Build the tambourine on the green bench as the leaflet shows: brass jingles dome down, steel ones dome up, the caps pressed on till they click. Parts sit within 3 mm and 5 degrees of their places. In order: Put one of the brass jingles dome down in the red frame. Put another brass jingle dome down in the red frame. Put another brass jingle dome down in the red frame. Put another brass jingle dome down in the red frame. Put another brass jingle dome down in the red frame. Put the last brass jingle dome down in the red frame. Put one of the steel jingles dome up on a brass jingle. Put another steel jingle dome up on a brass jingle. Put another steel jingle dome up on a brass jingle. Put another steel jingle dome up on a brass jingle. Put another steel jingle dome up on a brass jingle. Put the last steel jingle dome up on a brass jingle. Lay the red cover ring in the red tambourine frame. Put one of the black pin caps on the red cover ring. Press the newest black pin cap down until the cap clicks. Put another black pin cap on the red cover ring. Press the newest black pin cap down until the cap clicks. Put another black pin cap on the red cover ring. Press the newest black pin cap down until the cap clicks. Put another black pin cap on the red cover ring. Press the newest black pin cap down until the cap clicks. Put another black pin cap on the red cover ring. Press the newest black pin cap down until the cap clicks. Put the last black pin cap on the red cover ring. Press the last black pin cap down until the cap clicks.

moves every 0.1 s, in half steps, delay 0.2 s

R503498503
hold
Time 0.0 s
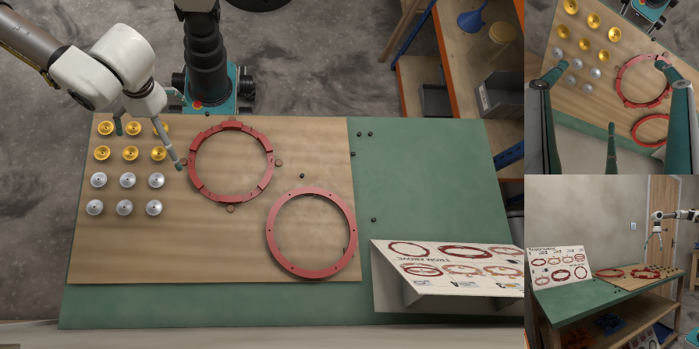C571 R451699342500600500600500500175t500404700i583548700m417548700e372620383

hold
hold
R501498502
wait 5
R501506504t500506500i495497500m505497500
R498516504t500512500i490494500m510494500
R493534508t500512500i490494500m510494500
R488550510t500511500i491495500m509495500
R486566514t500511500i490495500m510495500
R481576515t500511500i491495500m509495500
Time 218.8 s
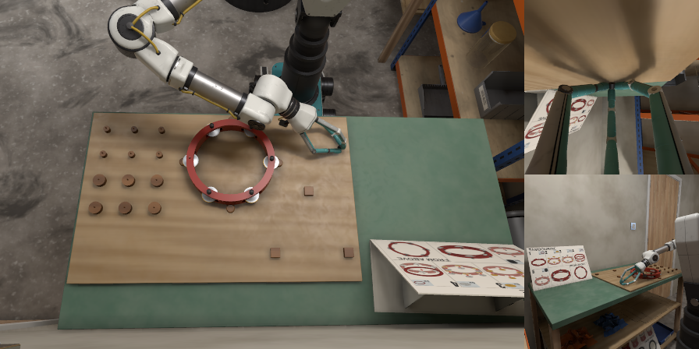C571 R573749359579556473554459573006t500488699i511507699m496502699e435678398

Rt500501500i499500500m500500501
Rt500499500i501501500m499500500
Rt500498500i501501500m499501500
Rt500497500i502501500m498501500
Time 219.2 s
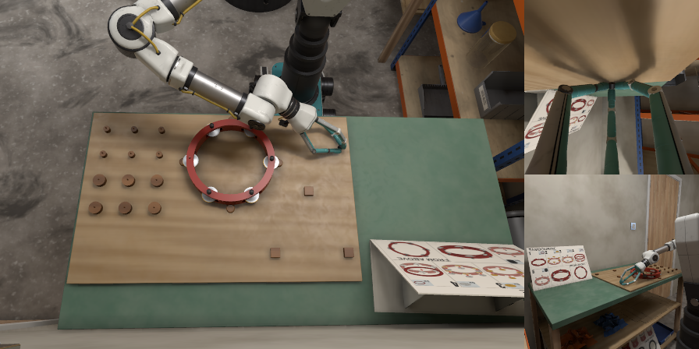C571 R573749359579556473554459573008t500488699i511507699m495502700e436678398

Rt500497500i503501500m497501500
Ri502500500m495503500
Rt500500501i500499500m493504500
R501496504t500501500m494504500
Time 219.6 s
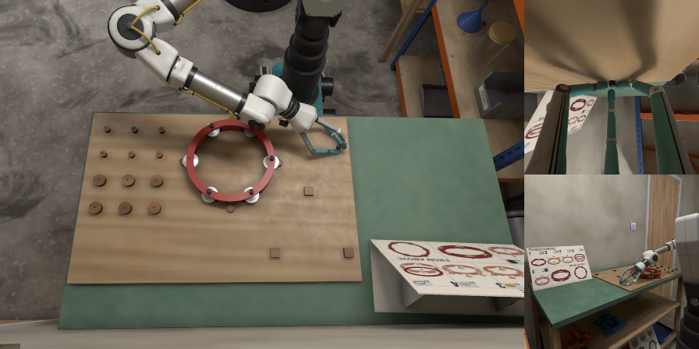C571 R573749359579556473554459573014t500484699i514509699m493503700e436678398

R495488507
R486482508
R483478511t500499500i501500500
R483478511501500504500
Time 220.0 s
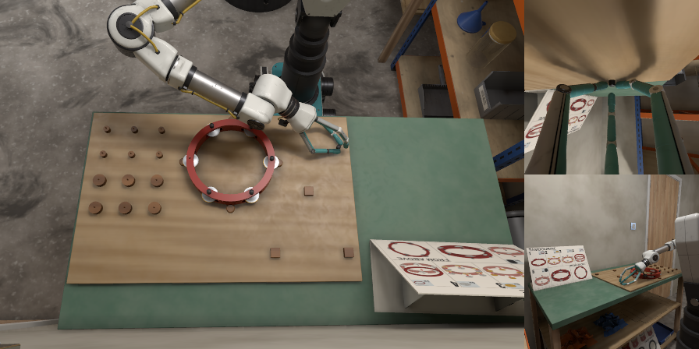C571 R572748359579556473554459574018t500485699i513508699m486508700e435676399

R489476509504500512500
R498478507508500522500
R505482503511500532500
R513486500513500541500e551446439
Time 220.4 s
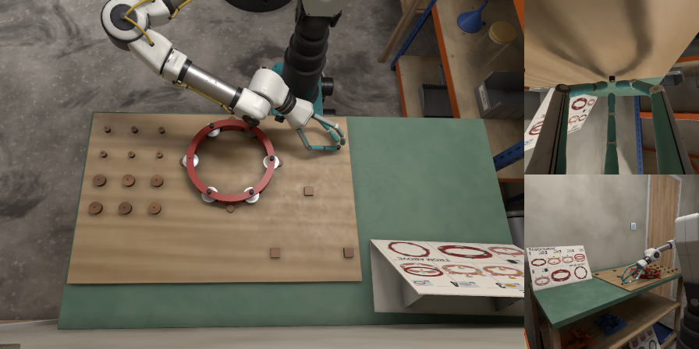C571 R569745360576560474556460573019t500484699i514508699m486508700e433673400

R517488499515500547500
R520488497515500547500
R520490497515502547500
R519492495513500546500
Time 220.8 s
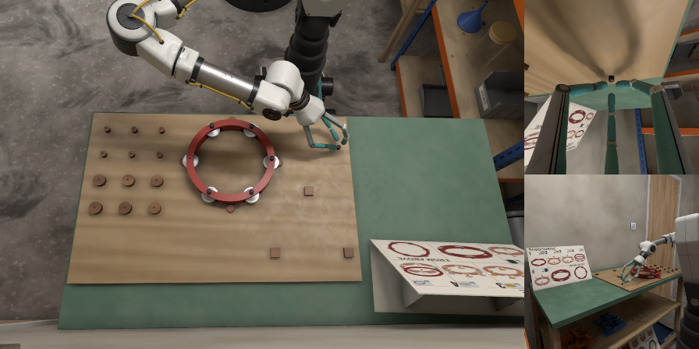C571 R570744360560578480564469570019t500484699i514508699m486508700e443664389

R519492495513500546500
R520492497515500544500e603446440
R520492497515500544500
R520494497515500544500
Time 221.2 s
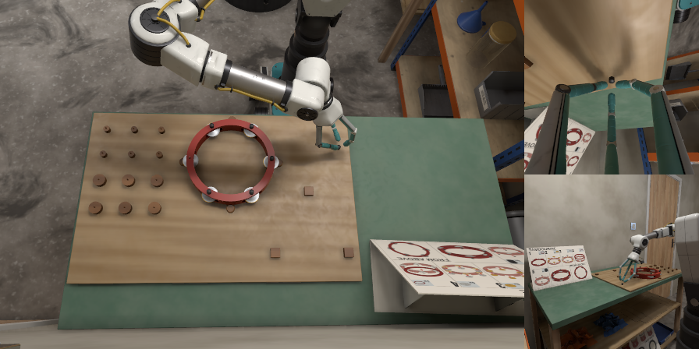C571 R572744359539591487571480568019t500484699i514508699m486508700e459655377

R520496497513500546500
R522496495512500544500
R520496497513500541500
R516496497509500534500
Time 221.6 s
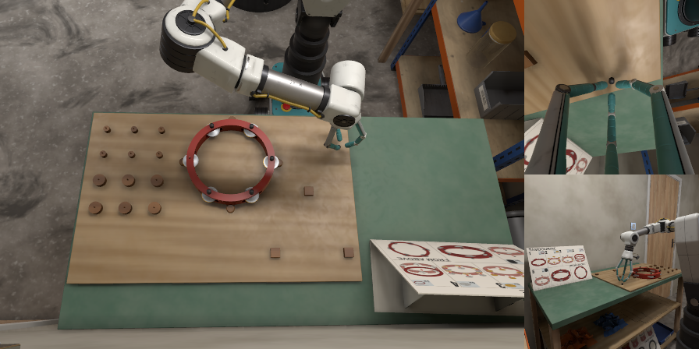C571 R573744359515599495574492567019t500484699i514508699m486508700e477648369

R510498500506500521500
hold
hold
R501498502
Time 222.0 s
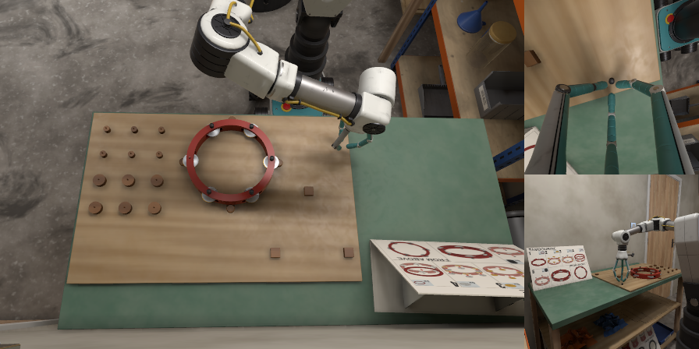C571 R574744359500600500575500566019t500484699i514508699m486508700e489646366

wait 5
R500498500
hold
hold
hold
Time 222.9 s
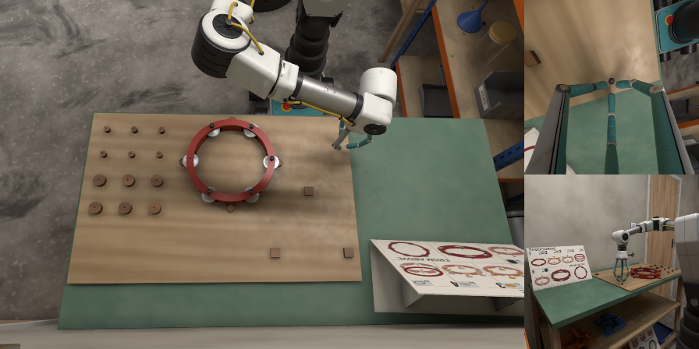C571 R574744359500600500575500566019t500484699i514508699m486508700e489646366

hold
R495510504
R491522505
R489532506
R494532505
R498522504
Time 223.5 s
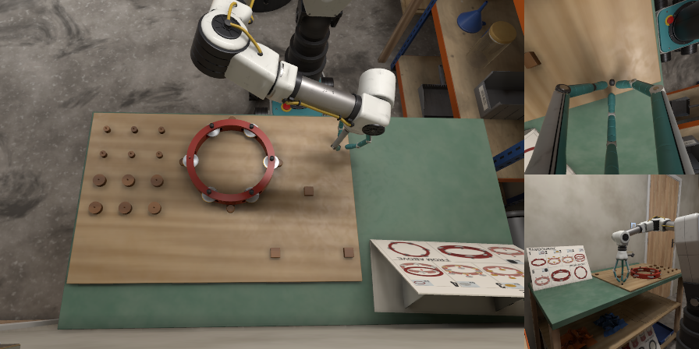C571 R573746359500600500575500566019t500484699i514508699m486508700e488648366

hold
hold
Rt500502500i498499500m503499500
Rt500504500i496498500m505497500
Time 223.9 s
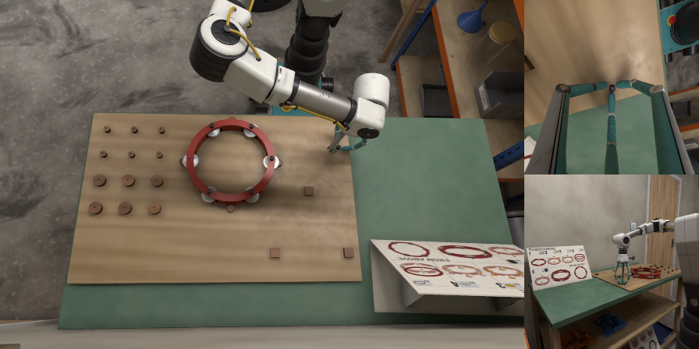C571 R572750359500600500575500566019t500484699i514508699m486508700e488649366

Rt500504500
Rt500504500i496498500m505497500
Rt500504500i496498500m505497500
Rt500501500i497499499m503498499
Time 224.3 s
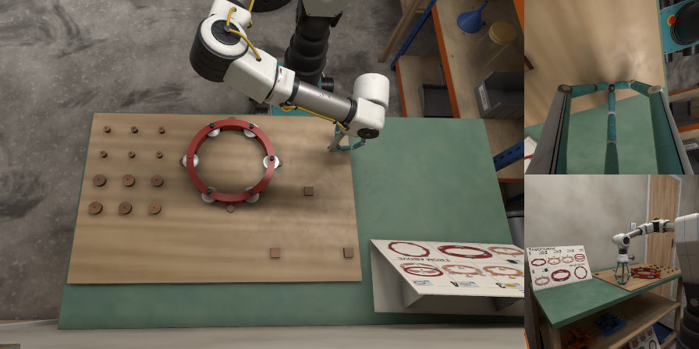C571 R572750359500600500575500566012t500487699i511506699m490506700e488649366

Rt500505498i492496497m508495496
Ri492495496
Rt500506498
Rm507497497
Ri493496497
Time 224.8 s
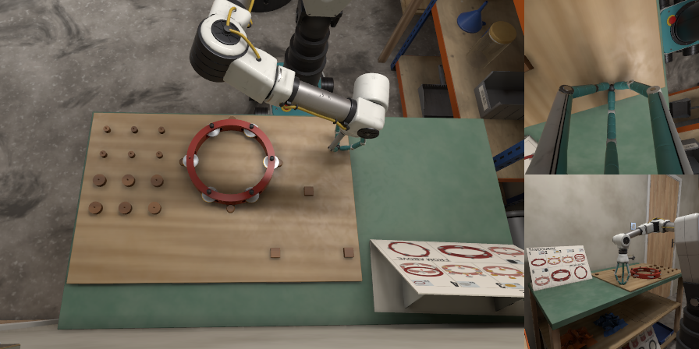C571 R572750359500600500575500566009t500489699i510505699m491504699e488649366

hold
hold
R501478502
R501456502
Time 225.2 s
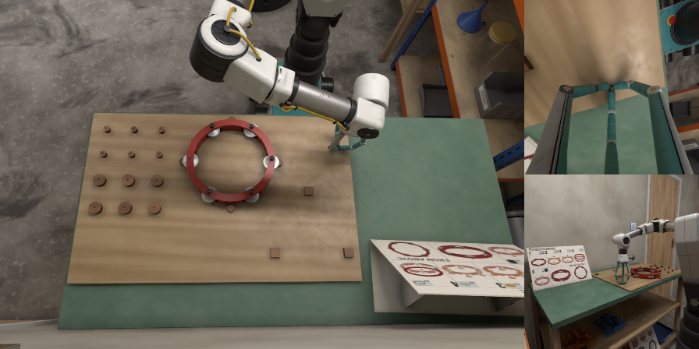C571 R572750359500600500575500566009t500489699i510505699m492505699e488649366

R494424499
R483408498
R451420493e446458525
R414446489
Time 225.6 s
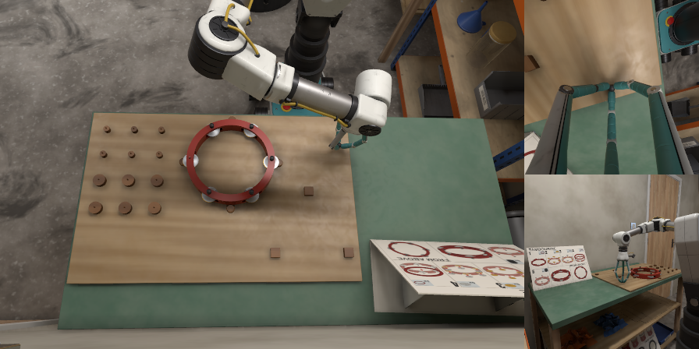C571 R572743359500600499575500566009t500489699i510505699m492505699e485645368

R383474486501502502500
R367488484
R361498483
R361500483
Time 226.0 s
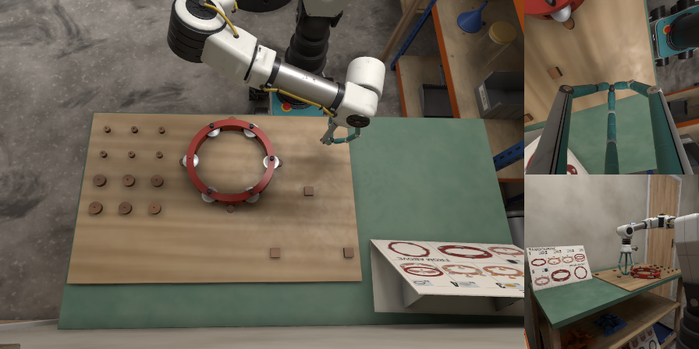C571 R558734357500600499575500566009t500489699i510505699m492505699e470641374

R361500483e387514570
R361500483e392512576
R361500483
R359500485
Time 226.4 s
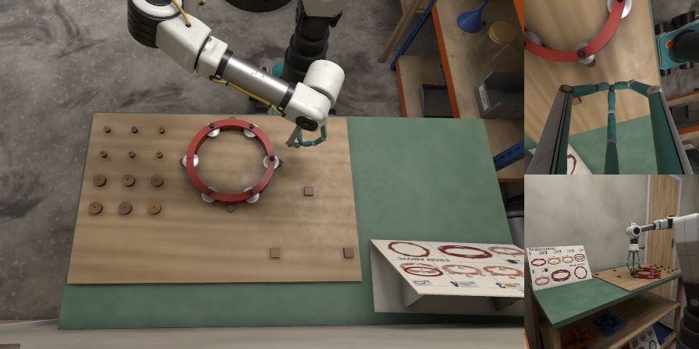C571 R535734354501600500575500566009t500489699i510505699m492505699e451643385

R359500485
R358500483
R360500482
R360500482
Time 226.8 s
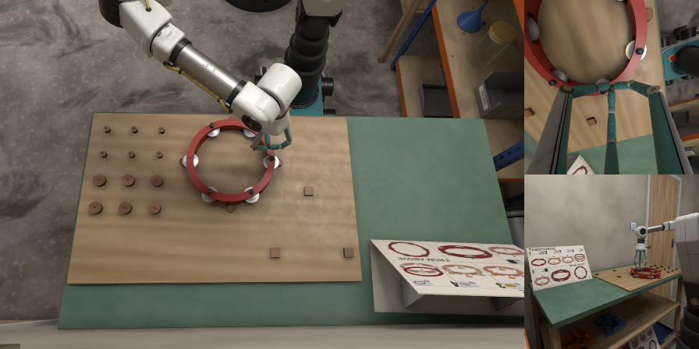C571 R515734352501600500575500566009t500489699i510505699m492505699e439646396

R361500483e443520582
R361500483
R361500483
R367500484
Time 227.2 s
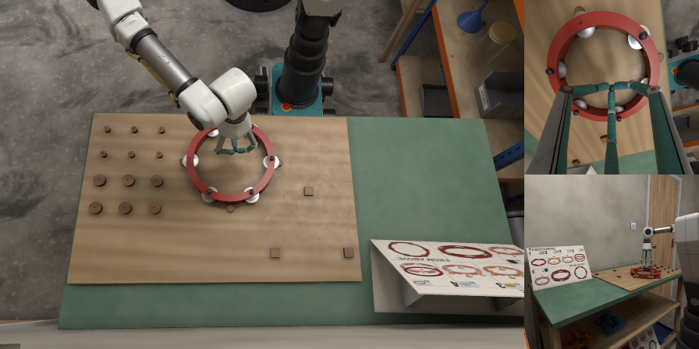C571 R489735348501600500575500566009t500489699i510505699m492505699e426651413

R388502488
R417500489
R452498495
hold
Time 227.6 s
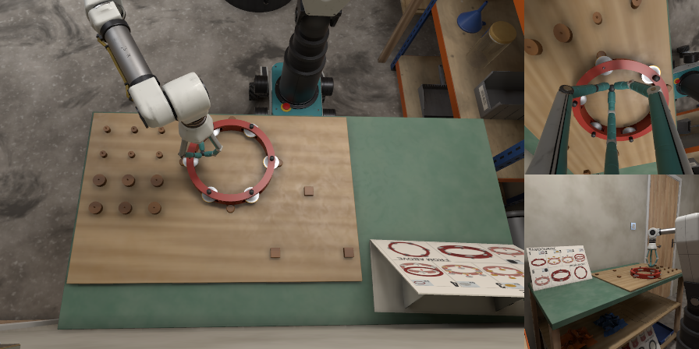C571 R470735346501600500575499566009t500489699i510505699m492505699e421654420

hold
hold
hold
hold
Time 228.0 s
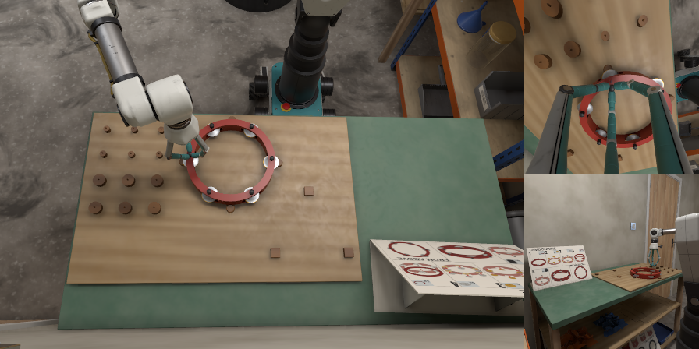C571 R463735345500600500575500566009t500489699i510505699m492505699e420655423

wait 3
R501500502
R500502503
R497506503
R496508501
R496510501
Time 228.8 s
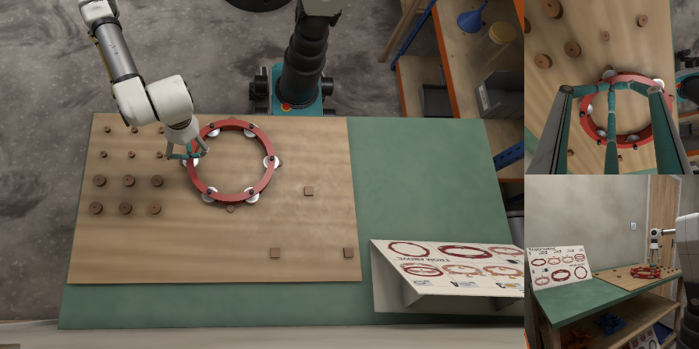C571 R463736345500600500575500566009t500489699i510505699m492505699e420655423

R496510501
R497510503
R500510503
R501510502
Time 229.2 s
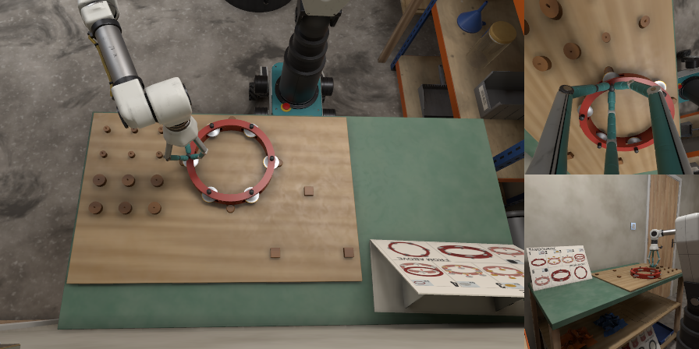C571 R462738345500600500575500566009t500489699i510505699m492505699e420656423

R501510502
R501506502
hold
R503500503
